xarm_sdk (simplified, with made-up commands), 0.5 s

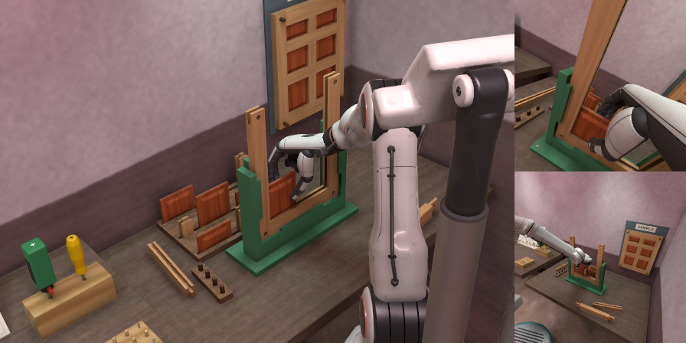R 534 -382 191, 22 19 -96, 97 -18 19, 43, tips 21 35 177, 33 99 178, 8 100 178, -14 57 94, -30 56 85. Base. Camera -205 745 1133, 49 -67 -55, -83 -56 -5
arm.set_servo_cartesian([534.0, -381.7, 190.8, 168.7, -12.8, 82.2])
arm.set_gripper_position(270)
arm.move_thumb(20.9, 34.9, 177.0)
arm.move_index(32.8, 98.9, 178.1)
arm.move_middle(7.9, 100.0, 178.2)
arm.move_ring(-14.0, 57.4, 93.8)
arm.move_little(-30.5, 55.9, 85.0)
base.move(0.0, 0.0, 0.0)

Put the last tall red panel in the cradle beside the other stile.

arm.set_servo_cartesian([533.8, -382.2, 211.4, 169.0, -12.8, 82.1])
arm.set_gripper_position(268)
arm.move_thumb(21.0, 33.8, 177.1)
arm.move_index(33.6, 98.6, 178.4)
arm.move_middle(8.4, 99.2, 178.1)
arm.move_little(-30.2, 55.9, 85.1)
